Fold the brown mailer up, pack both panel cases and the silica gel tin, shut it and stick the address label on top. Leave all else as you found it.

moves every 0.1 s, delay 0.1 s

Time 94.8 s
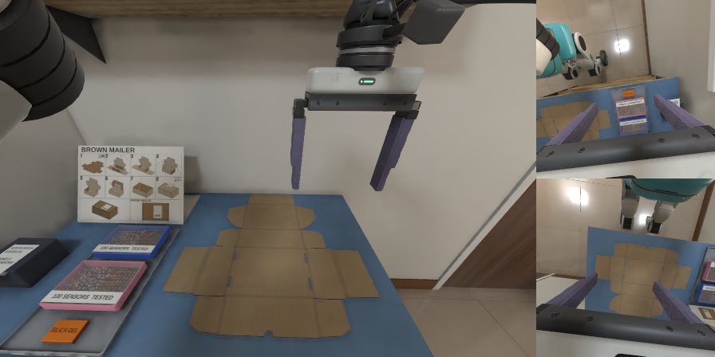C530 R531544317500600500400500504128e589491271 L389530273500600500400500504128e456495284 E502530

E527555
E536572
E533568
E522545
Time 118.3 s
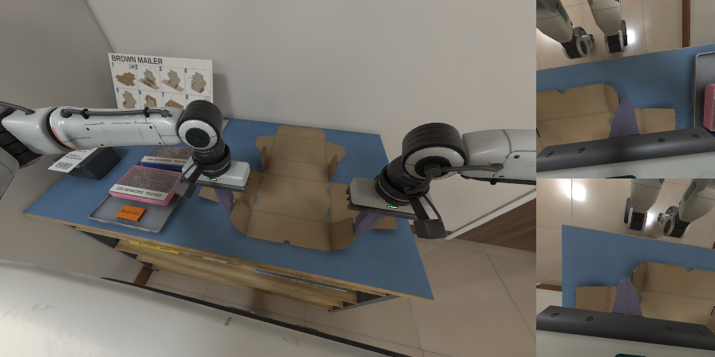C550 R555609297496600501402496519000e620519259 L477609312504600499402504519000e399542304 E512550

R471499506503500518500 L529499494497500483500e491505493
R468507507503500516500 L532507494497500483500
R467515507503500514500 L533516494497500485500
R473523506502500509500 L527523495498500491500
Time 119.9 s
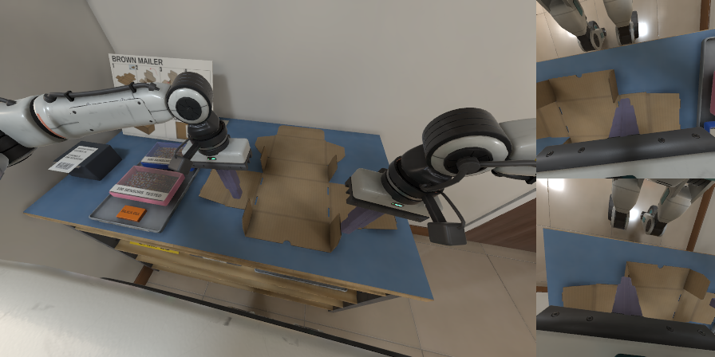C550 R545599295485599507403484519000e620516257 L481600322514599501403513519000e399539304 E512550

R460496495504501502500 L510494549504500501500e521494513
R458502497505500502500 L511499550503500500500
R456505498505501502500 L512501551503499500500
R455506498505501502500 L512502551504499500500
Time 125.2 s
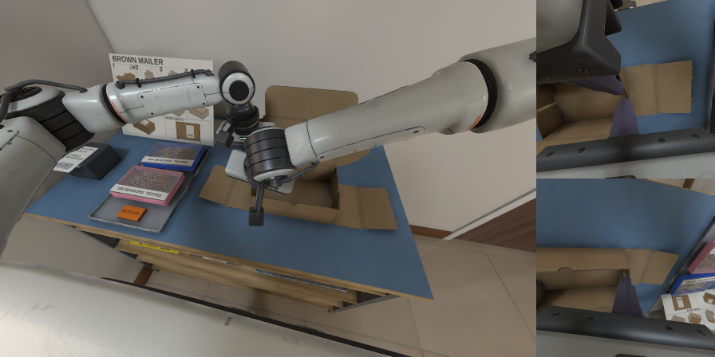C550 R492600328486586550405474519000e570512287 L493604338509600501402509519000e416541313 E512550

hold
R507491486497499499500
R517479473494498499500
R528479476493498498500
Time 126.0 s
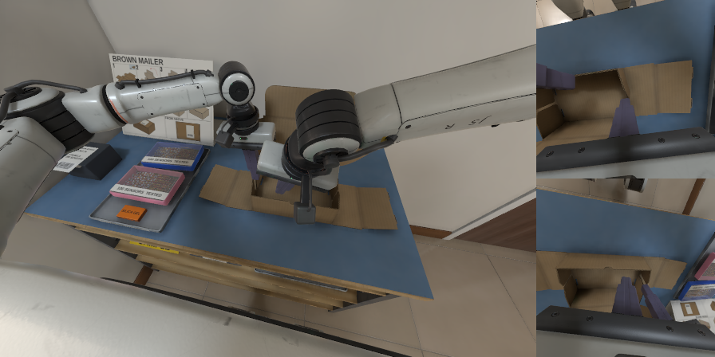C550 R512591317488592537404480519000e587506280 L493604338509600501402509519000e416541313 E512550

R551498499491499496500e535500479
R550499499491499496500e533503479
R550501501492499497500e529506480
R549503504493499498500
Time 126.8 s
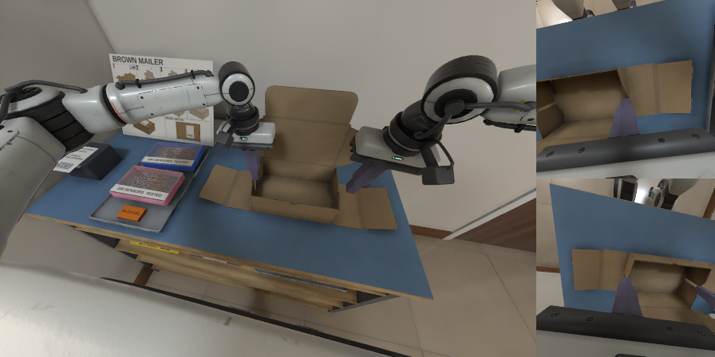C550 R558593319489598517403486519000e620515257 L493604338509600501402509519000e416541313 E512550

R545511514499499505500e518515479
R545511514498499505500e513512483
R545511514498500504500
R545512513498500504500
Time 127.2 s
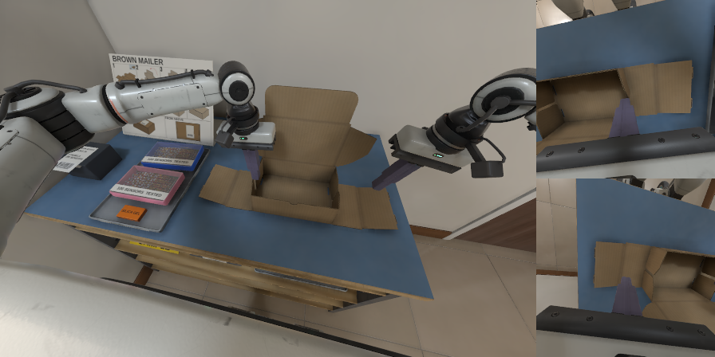C550 R576596324481597515404479518000e626520251 L493603338509600501402509519000e416540313 E512550

R544512513499500505500
R539515513499500505500
R532518512499499504500
R522524510500500503500
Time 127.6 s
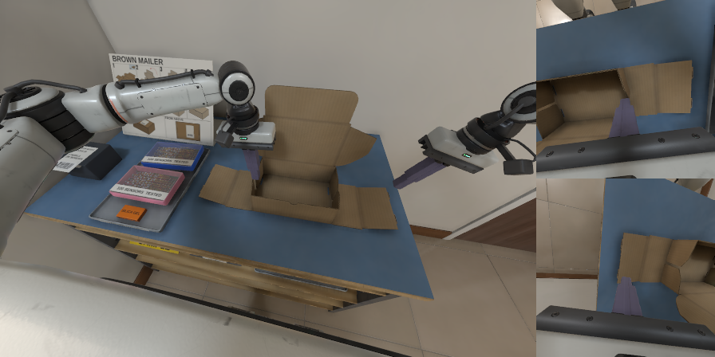C550 R596603329472595512406471518000e628528248 L493603338509600501402509519000e416540313 E512550

R514530509500500503500
R506534508500500503500e497514507
R501534507501500502500e497512506
R500522504
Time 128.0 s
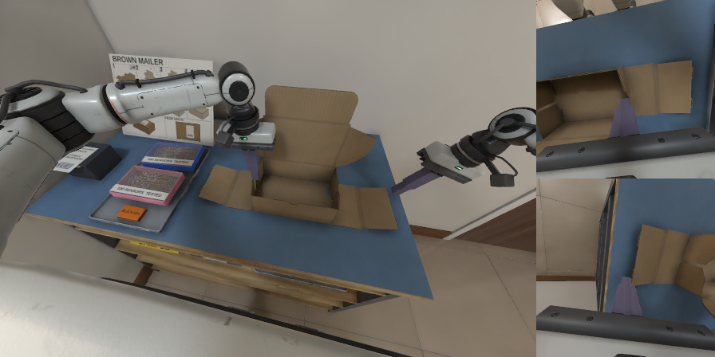C550 R599617332468594513408466517000e627535252 L493604338509600501402509519000e416541313 E512550

hold
hold
hold
hold
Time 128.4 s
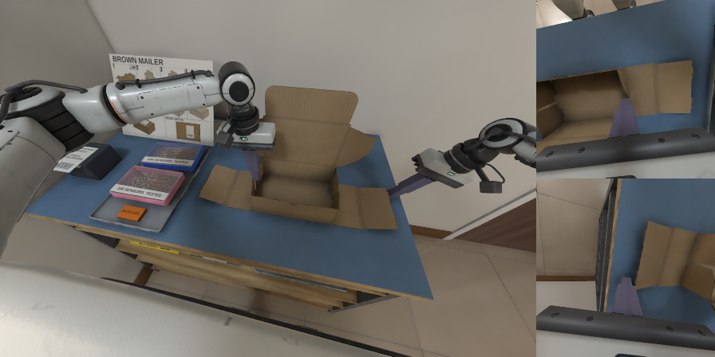C550 R599619332468594513408466517000e627535252 L493604338509600501402509519000e416541313 E512550

hold
R500501502
hold
R499502502
hold
R500501501
hold
R497499502
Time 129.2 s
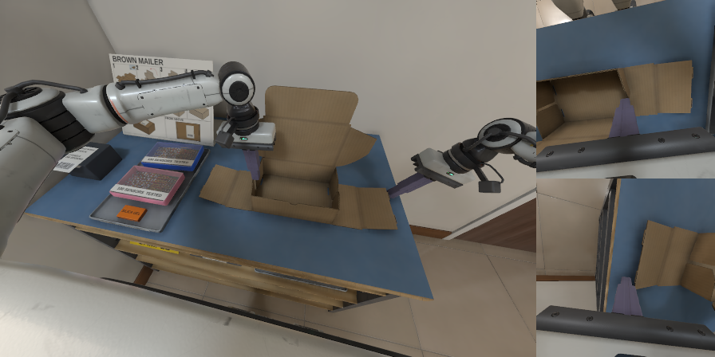C550 R599619333468594513408466517000e627535252 L493604338509600501402509519000e416541313 E512550

R491496503
R487491504500500501500
R485487504501501501500
R477486505502501503500
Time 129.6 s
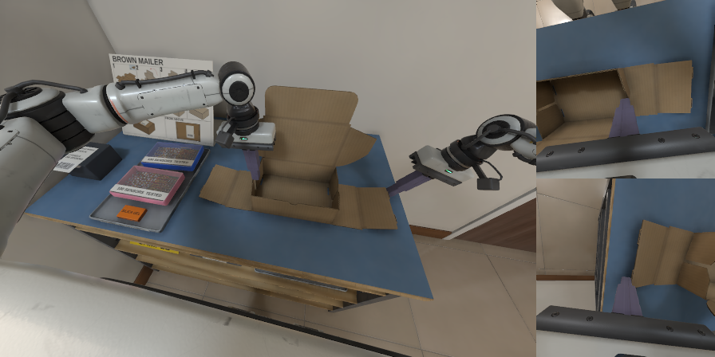C550 R596616333468594514408466518000e627533252 L492604338509600501402508519000e416541313 E512550

R469489507502500504500
R465495507503500505500
R469497507505502505500
R473495506505502505500e501498498
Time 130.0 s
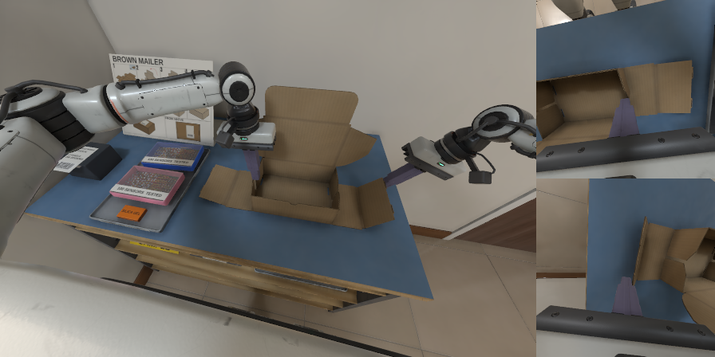C550 R586611335465592518409462517000e627533252 L493604338509600501402509519000e416541313 E512550

R477488506505502505500
R479483505505502504500
R480481505506502504500
R485486504505502503540
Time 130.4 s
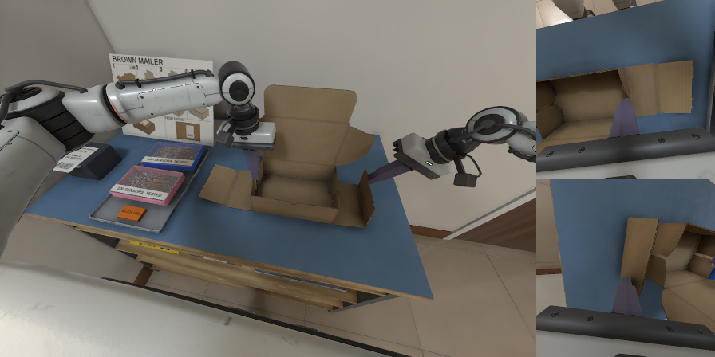C550 R574605337459587528413454517000e628531250 L493603338509600501402509519000e416541313 E512550

R493494502502501502540 L498516498497500501500
R498500502500500501540
R499502501499500501540
R499502501499500501540
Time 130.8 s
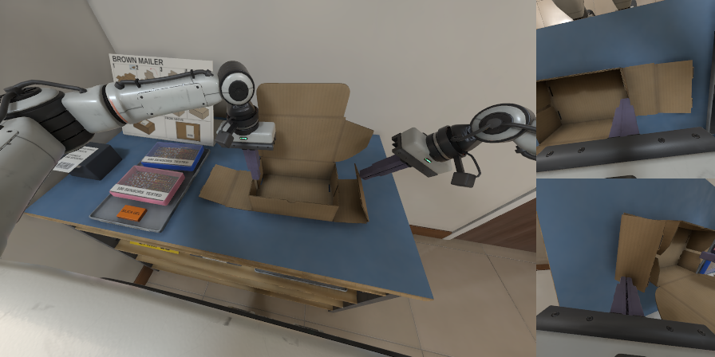C550 R572602338458585532414452516023e628530249 L493603338509600501402509519000e416541313 E512550

R500502501499500500528
L499516498
R500501502
R493501503502501503500
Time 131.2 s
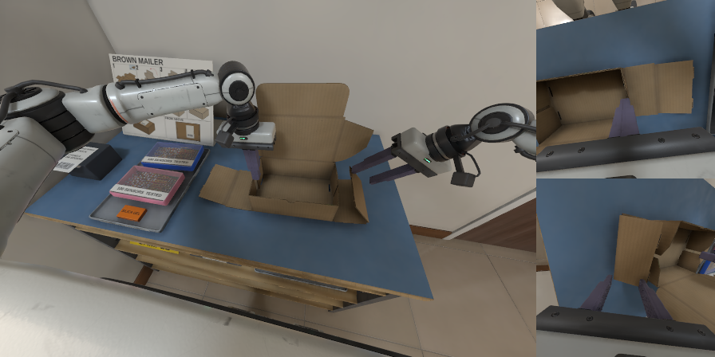C550 R572602338458585531414452517062e628530249 L493603338509600501402509519000e416541313 E512550

R483501505505502509500
R477501506506503510500
R478500505505502505497
R478498505503501501500e496493507
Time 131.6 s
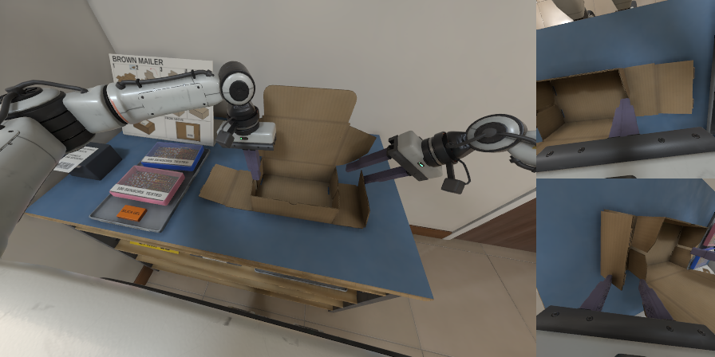C550 R565602339451579537420442516062e629533248 L493604338509600500402509519000e416541313 E512550

R479497505501501497500e493487512
R482498505499501493500
R485500504498500490489
R488501504497500487500
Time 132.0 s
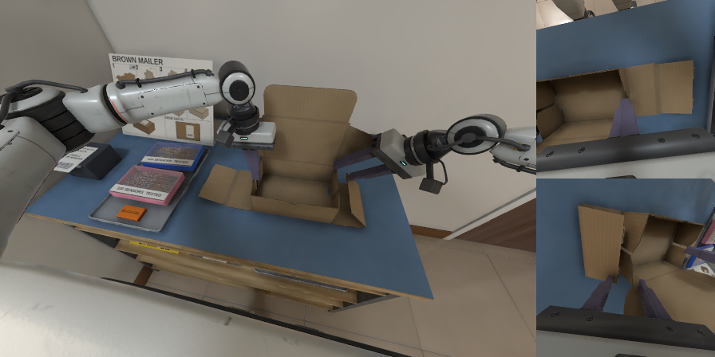C550 R557600341455580540417446516059e626529253 L493603338509600500402509519000e416541313 E512550

R490502503497500485500
R491502503497500485500
R493503503496500484500
R493504504497500484500
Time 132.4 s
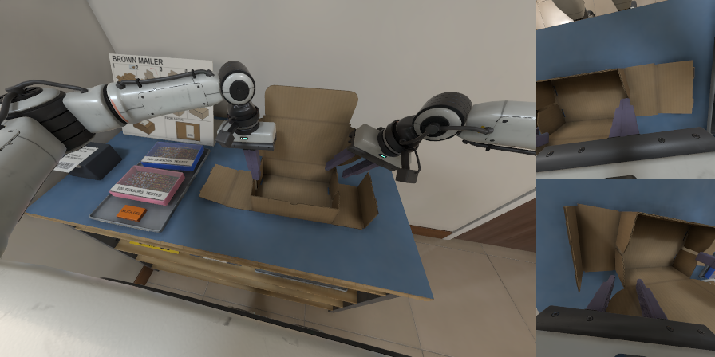C550 R551600342476590536407468518049e614518266 L493603338509600500402509519000e416541313 E512550

R492504503497500484500
R494503502497501487500
hold
R500501501500500499500
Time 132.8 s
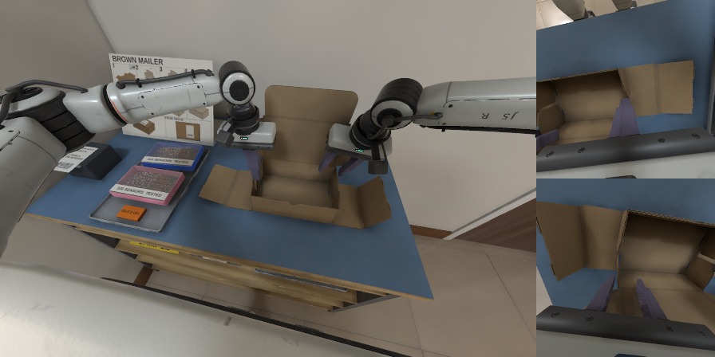C550 R548601342496595532402489519049e604514273 L493603338510600500402509519000e416541313 E512550

hold
hold
R500506501504500495494
R501510501509500490488
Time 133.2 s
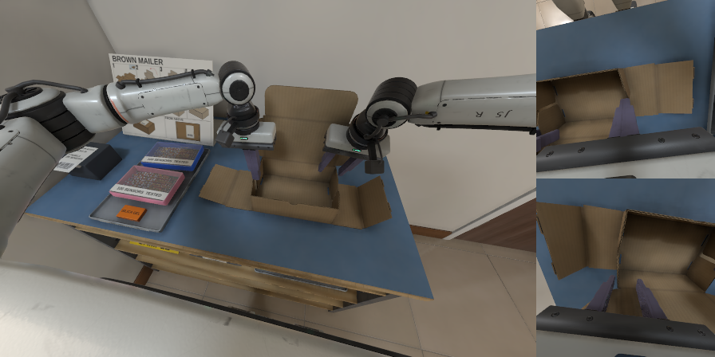C550 R548601342496594533402489519049e604514273 L493603338509600500402509519000e416541313 E512550

R501511501512501490500e487491506
R502511501514501492479
R502512500515500494500
R500514499515500497491
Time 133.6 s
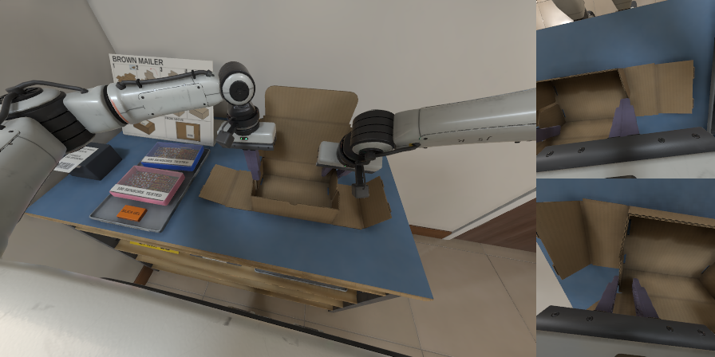C550 R550606342511585552402501519029e599512276 L493604338509600500402509519000e416541313 E512550

R501515499514500498500
R501516499514500498492
R504513500515500497500
R504512500513499498500
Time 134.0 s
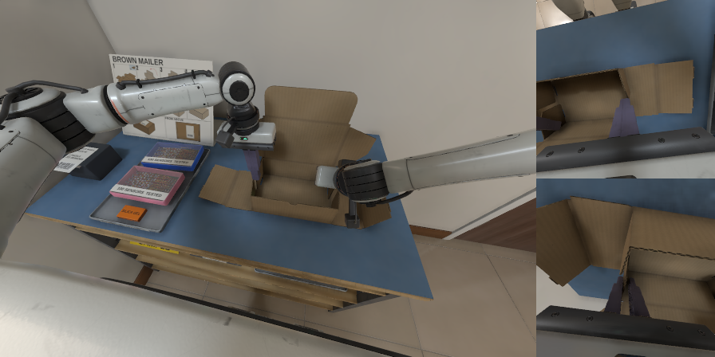C550 R551611342514570570402500519013e600520278 L493604338509600500402509519000e416541313 E512550

R505507500509500498500
R504503500504500499500
hold
hold
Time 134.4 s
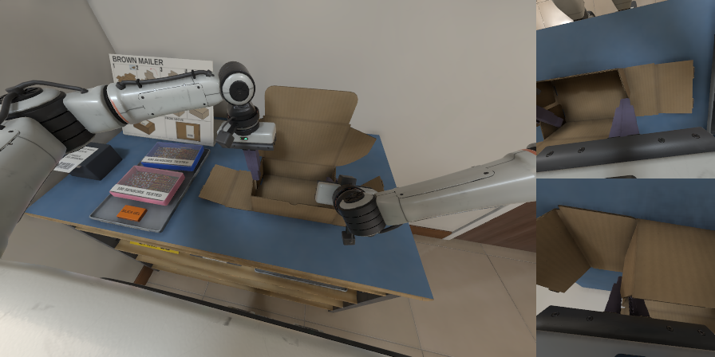C550 R553613341515561578402500519013e600524279 L493604338509600500402509519000e416541313 E512550

R500503501500500500495
hold
hold
hold
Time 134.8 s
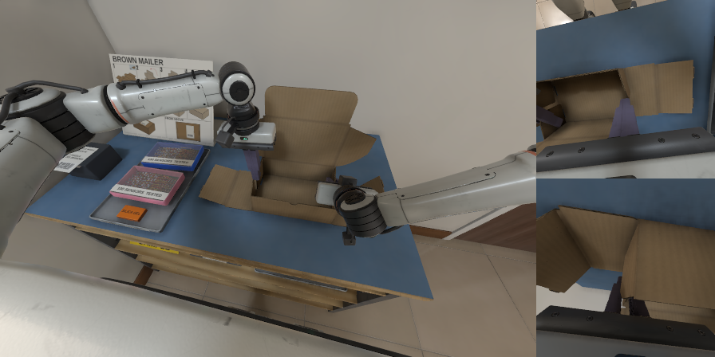C550 R553613341514561578402500518006e600525279 L493604338509600500402509519000e416541313 E512550

R501503500
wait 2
R501489499495501500500
R501475499490501501500
R501468499490500502500
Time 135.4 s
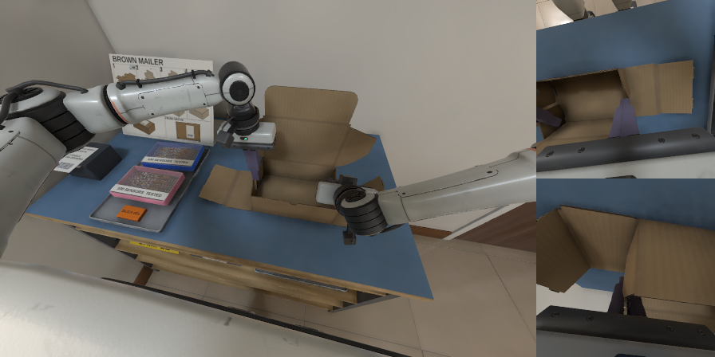C550 R553609341515565575402500519006e602518276 L493604338509600500402509519000e416541313 E512550

R505471499490500503500
R514478499489499506500e524483473
R524486498488499509500e535495466
R534493497488499511500e537503462
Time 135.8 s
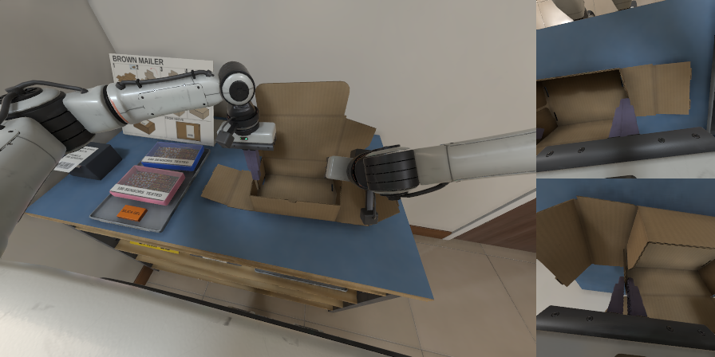C550 R554599339508576565401497517008e608510269 L494604338510599500402510519000e416541313 E512550

R536497497487498513500e537513461
R537497497488499513497e532517464
R537498496488499513500
R534498495488498514500
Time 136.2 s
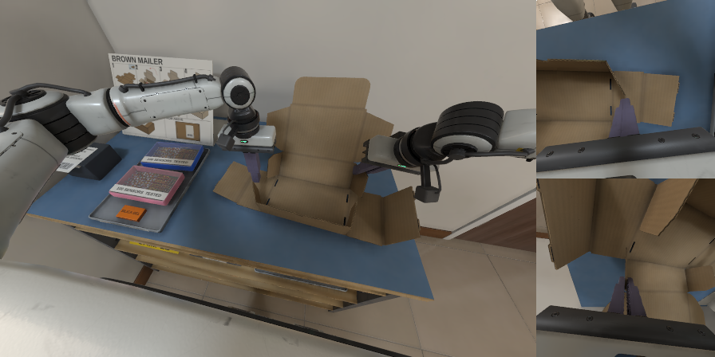C550 R568596337492587548403482515006e623514252 L492607337509600498402509519000e416542312 E512550

R533498494488498514500
R533499494488497514500
R530498494489497513500
R517498496493498508504
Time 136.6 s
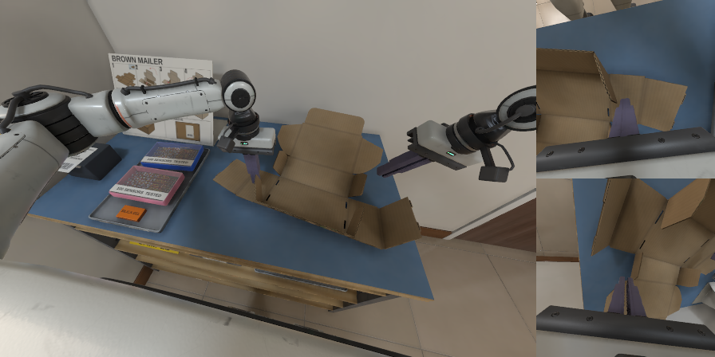C550 R583595334471591531408465517004e629521244 L493607337509600499402509519000e416542312 E512550

hold
hold
R500501500
hold
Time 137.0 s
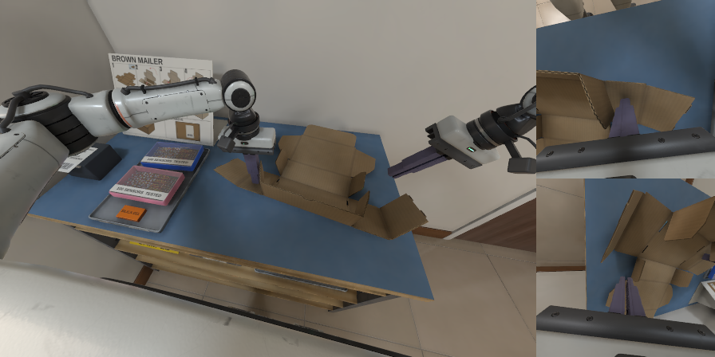C550 R588595333464590525410459517004e629523244 L493607337508600499402509519000e416542312 E512550

hold
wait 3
R500500499
hold
hold
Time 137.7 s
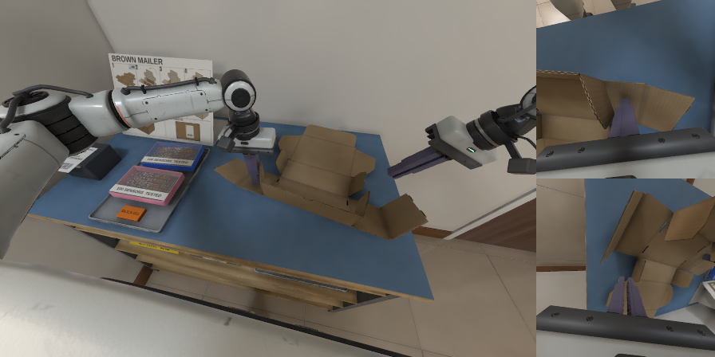C550 R588595333464590525410459517007e629523244 L493607337508600499402509519000e416542312 E512550

hold
R497505500496505496503 L500495505500506500500
R494509499492510492493 L500490510500512499500
R493509499491511491500 L500490513499513499500
R493510499491510492500 L502492516499512499500
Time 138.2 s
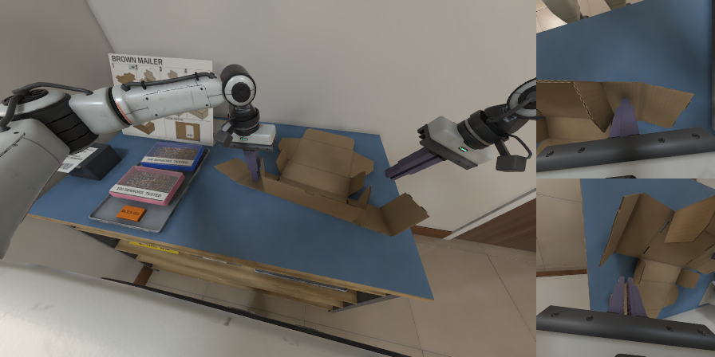C550 R586597332473594520410468529007e626520249 L493605340509600497405509530000e418541313 E512550

R493510500492506492500e484489521 L508496521500508500500
R493511500493502493500e484491521 L513501527501503501500e524495508
R493511501494500493500 L516504532502501502500
R493511501494500493500 L518506534502500502500
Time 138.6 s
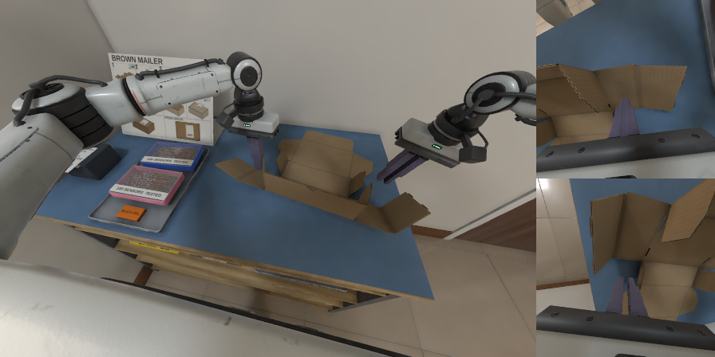C550 R583602332486598511410482539001e619516259 L497603350508600496409509539000e429539315 E512550

R493511501494500494500 L519507534502499502500
R493510501495499495500 L518507532502500502500
R496505501497499497500 L511504520
L504502507
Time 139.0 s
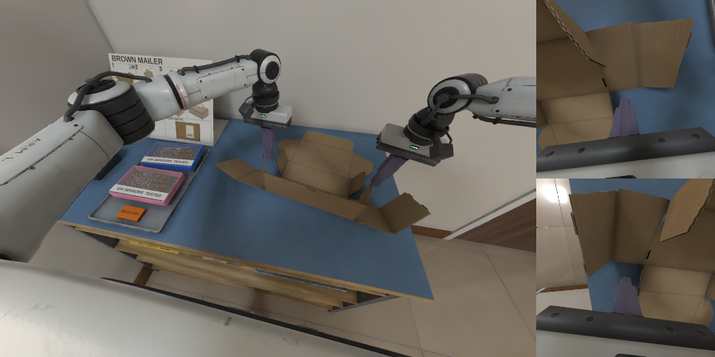C550 R580606333494600503408494539000e613516266 L505606364505600497409506540000e445540316 E512550

hold
hold
R493503504502500504500 L507502497498499496500
R485504507504500508500 L514504493496499492500
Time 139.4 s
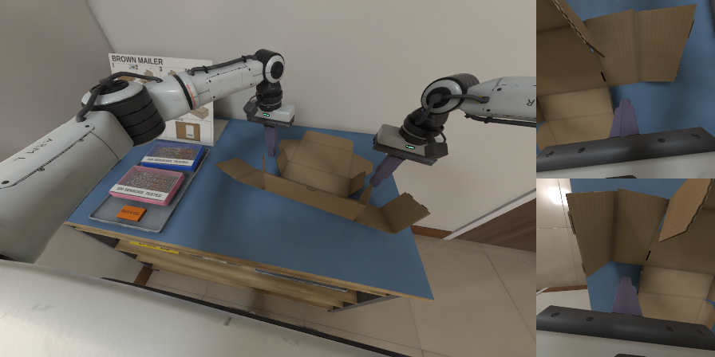C550 R580606333495600502408494539000e613516266 L505606365505600498408505540000e445540316 E512550

R482503507504500509500 L517503492496500491500
R482501508504500509500 L516501493497500490500
R483501509503499509500 L511501494497499491500
R484501511503498507500 L506501496497497493500
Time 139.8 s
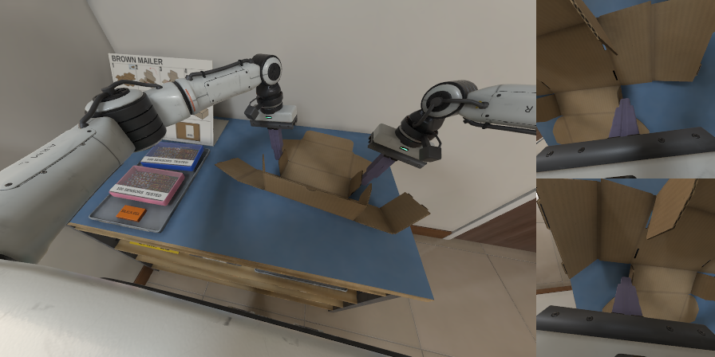C550 R572607337480598508410479538000e615521266 L512607361520598492410521538000e443544316 E512550

R484501511503497506500 L503501497497497495500
R485501511502496505500 L499502498498497495500
R486502511501496504500 L497503499499496496500
R485503511501496503500 L497503499499496497500e486501498
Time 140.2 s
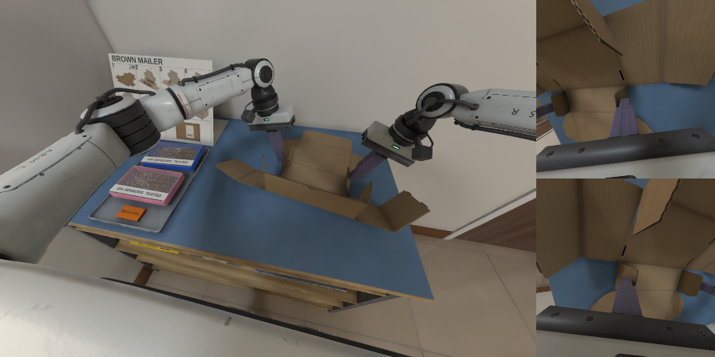C550 R566608341472596510410471533000e613524268 L513608360528596490411529534000e439546316 E512550

R486503511502496503500 L497503499499496497500
R485503511502496503500e490504510 L496503499499496497500
R486503510501496502500 L496504499499496497500
R486504510501496502500 L496504500499496498500
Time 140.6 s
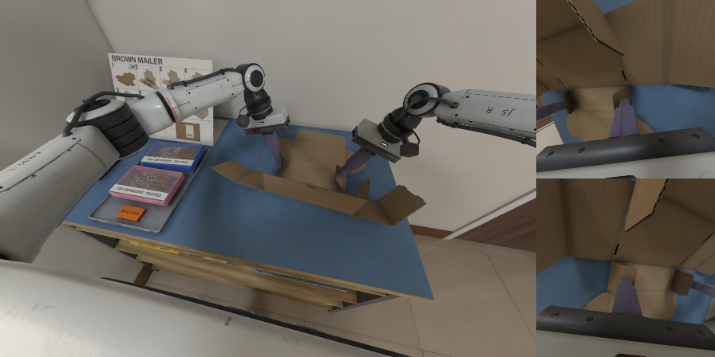C550 R559609346467594510410466527000e609527272 L511609360533594491410534528000e434547315 E512550

R486506509501496502500 L498505500499496498500
R486507509500496502500 L499507500500496499500
R486508507500497501500 L500509499500497499500
R488510505 L503511499
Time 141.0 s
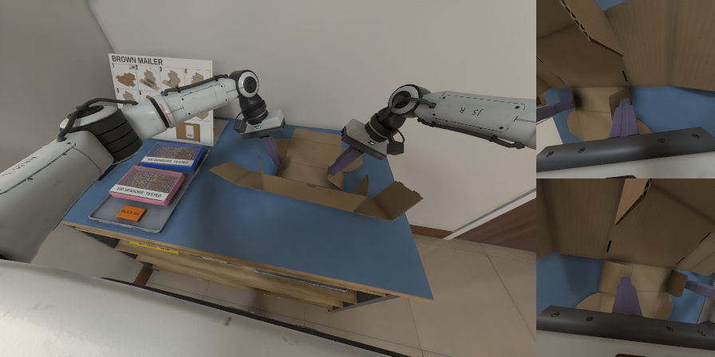C550 R553612350464593508410463521000e604530277 L510612360536593492409537521000e430549315 E512550

R490514504501499500500 L505514499500499500500
R491516503 L507516498
R495511502 L504512499
R500503500 L499502500
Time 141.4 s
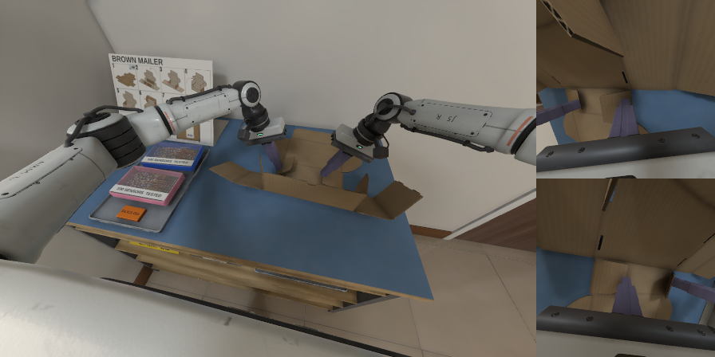C550 R548617352464593508409463519000e600534280 L512617359537593492409537520000e432552314 E512550

R508490498499500498500 L491487502500500502500
R517477496498500495500 L483474504501500505500
R525474495498500491500 L476472506502500510500
R530480493497500487500 L471480506503500513500
